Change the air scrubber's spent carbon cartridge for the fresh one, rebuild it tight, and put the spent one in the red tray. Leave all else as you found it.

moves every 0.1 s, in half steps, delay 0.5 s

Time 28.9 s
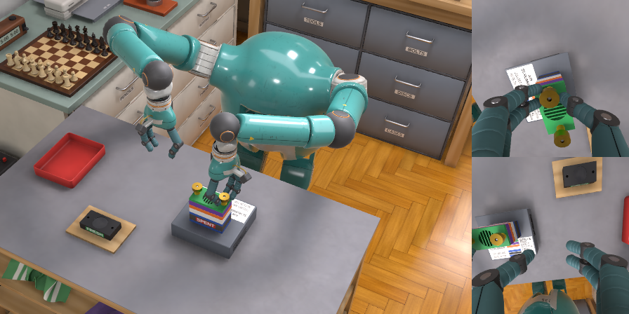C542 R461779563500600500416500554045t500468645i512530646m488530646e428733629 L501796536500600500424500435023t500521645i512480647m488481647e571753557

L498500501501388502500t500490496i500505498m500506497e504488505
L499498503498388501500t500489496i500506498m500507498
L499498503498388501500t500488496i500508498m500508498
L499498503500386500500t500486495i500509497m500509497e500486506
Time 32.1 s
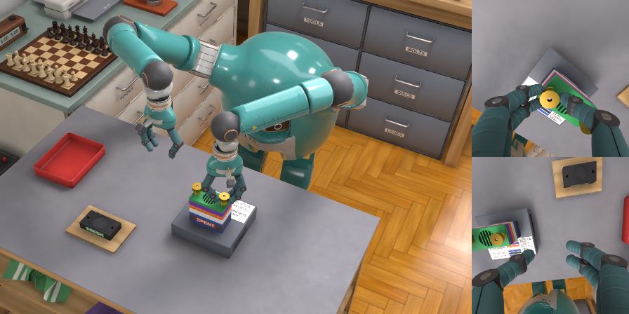C542 R461779563500600500416500554045t500468645i512530646m488530646e428733629 L501795536500600500402499482023t500521645i512481646m488481647e568731570

L500502500502610499500e507518484
L500500500500612500500
L500500500500614500500
L500502500500612500500e504516488
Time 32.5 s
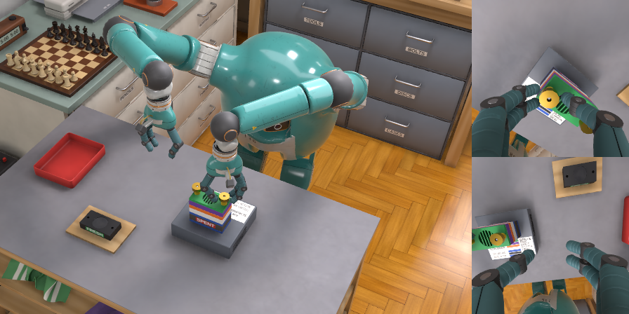C542 R461779563500600500416500554045t500468645i512530646m488530646e428733629 L501795536500600500401500488030t500524645i512477646m488477647e568731570

L500500500500612500500
L501498502500612500500
L500500500501614497500e502516490
L499502498501614497500
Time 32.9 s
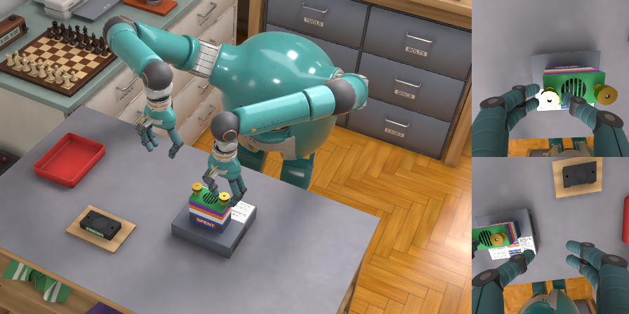C542 R461779563500600500416500554045t500468645i512530646m488530646e428733629 L501795537500600500422500563031t500524645i512477646m488476647e570735566

L498500501500614500500
L500502500500612500500e505514491
L500500500502612499500
L500498500502614499500
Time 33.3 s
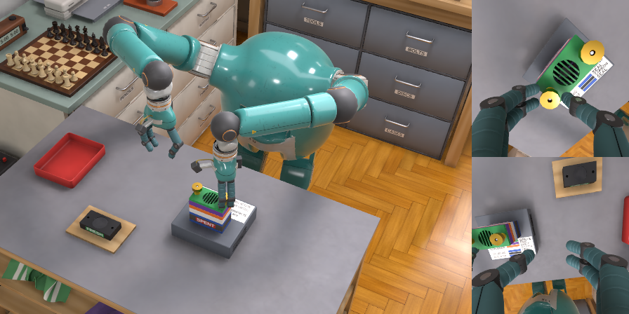C542 R461779563500600500416500554045t500468645i512530646m488530646e428733629 L501795536500600500505500600031t500524645i512477646m488476647e571740563

L500500500502614499500e500512494
L500500500500612500500
L500500500500614500500
L500502500500614500500e501514493
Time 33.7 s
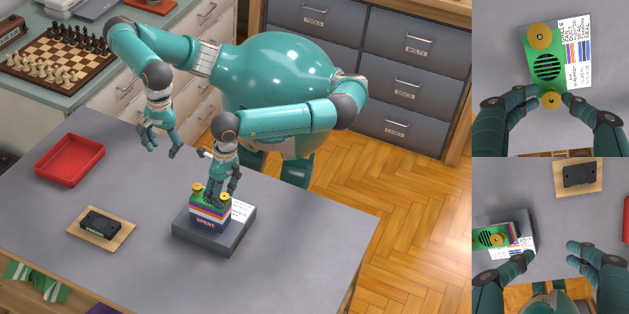C542 R461779563500600500416500554045t500468645i512530646m488530646e428733629 L501795536500600500577500564031t500524645i512477646m488476647e571743561

L500500500500612500500
L501498502499612498500
L500500500501614497500e497512497
L498502501502614499500
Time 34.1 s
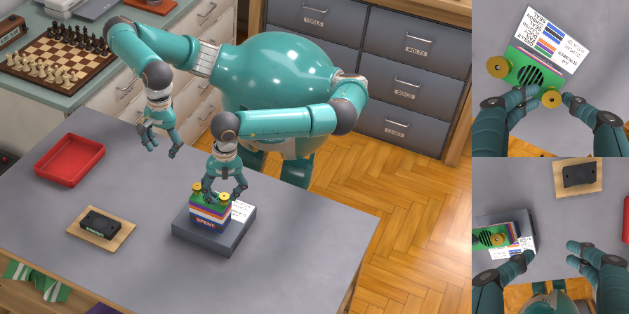C542 R461779563500600500416500554045t500468645i512530646m488530646e428733629 L501795536500600500600500496031t500524645i512477646m488476647e572745560

L500500500500612500500
L500500500500612500500e500510496
L500500500500612500500
L500500500502614499500t500496500i500504500m500505500e495506498
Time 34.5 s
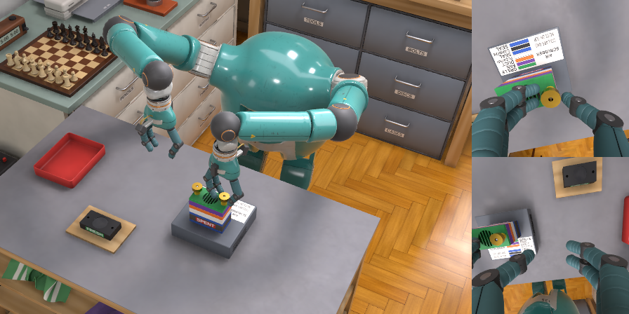C542 R461779563500600500416500554045t500468645i512530646m488530646e428733629 L501795537500600500563500423031t500524645i512477646m488476647e572749558

L500502500501614497500t500492500i500507500m500508500
L500500500500606500500t500496499i500503499m500504499
L500500500500566500500t500498500i500502500m500503500
L500500500500516500500t500497499m500502499
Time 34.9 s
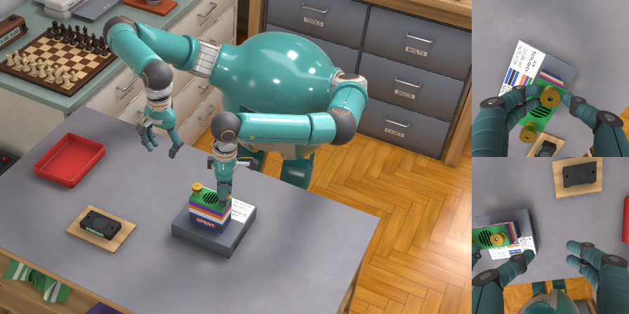C542 R461779563500600500416500554045t500468645i512530646m488530646e428733629 L501795536499600500475500403031t500524645i512477646m488476647e571752557

L500500500500458500500t500492498i500505499m500506499e502490504
L500500500498412501500m500506498
L500498500498390501500t500491497i500506498m500507498
L500498500500386500500t500490497i500507498m500507498e502488506
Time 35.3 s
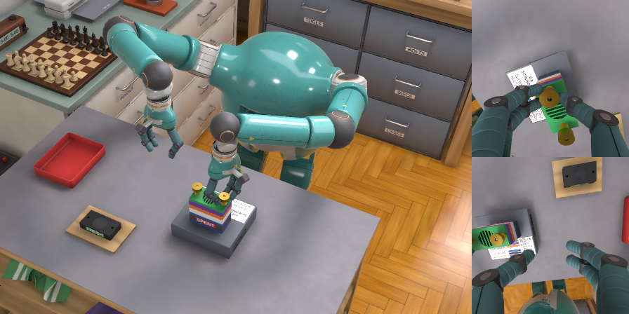C542 R461779563500600500416500554045t500468645i512530646m488530646e428733629 L501796536500600500420500440022t500520645i512481646m488482646e571754556

L501498502500388500500t500489496i500508498
L501498502498388501500m500507498
L499498503498386501500t500488495i500508497m500508497e502486506
L499498503501386502500t500486495i500509497m500509497
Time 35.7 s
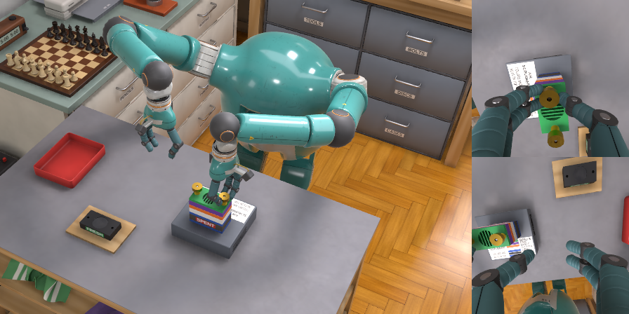C542 R461779563500600500416500554045t500468645i512530646m488530646e428733629 L501796536500600500449500414019t500519645i512482646m488484646e571753557

L499498503501388502500t500484493i500510496m500510496
L499498503500388500500i500511496e501484508
L497498503498388501500
L497498503498386501500
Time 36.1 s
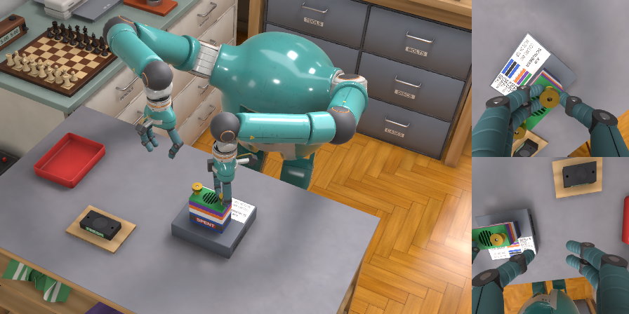C542 R461779563500600500416500554045t500468645i512530646m488530646e428733629 L501796536500600500540499408017t500519645i512483646m488485646e571750558

L496498502501388502500e499486507
L496498502501388502500
L496498502498386501500
L496498502498386501500e498482510
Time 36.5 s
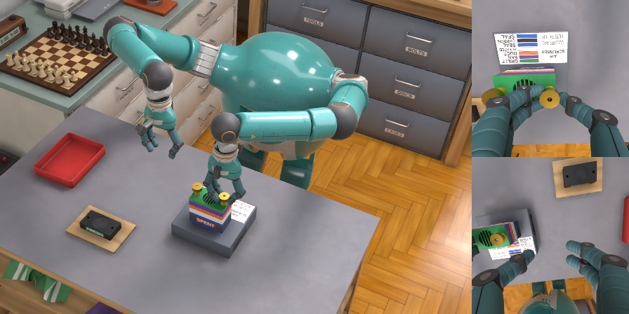C542 R461779563500600500416500554045t500468645i512530646m488530646e428733629 L502796536500600500591500458017t500518645i512484646m488485646e572748559

L496498502498386501500
L496498500498386501500e495480513
L496498500498386501500
L496498500499388503500
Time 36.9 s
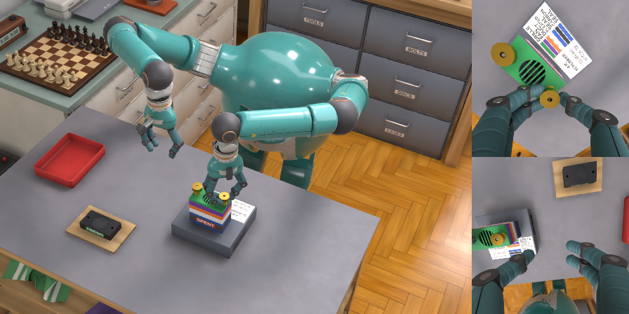C542 R461779563500600500416500554045t500468645i512530646m488530646e428733629 L502796536500600500587500548017t500518645i512484646m488485646e572744560

L496498500499388503500e498482512
L497498497498386501500
L497498497498386501500e491480515
L497498497498386501500
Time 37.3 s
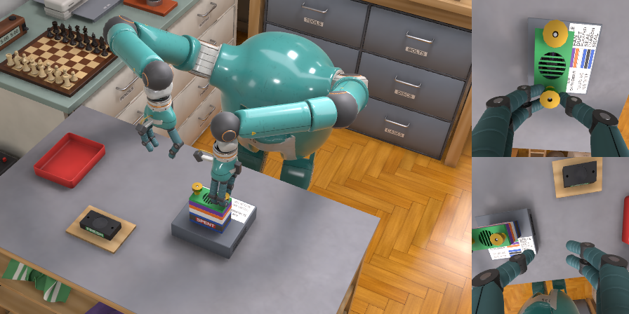C542 R461779563500600500416500554045t500468645i512530646m488530646e428733629 L502796537501600500532500595017t500518645i512484646m488485646e571741562

L497498497498388501500e493482516
L498498496498386501500t500488495i500508497m500507497
L499496498498386501500t500496499i500503499m500503499e492480518
L499498498498394501500t500501500i500499500m500499500
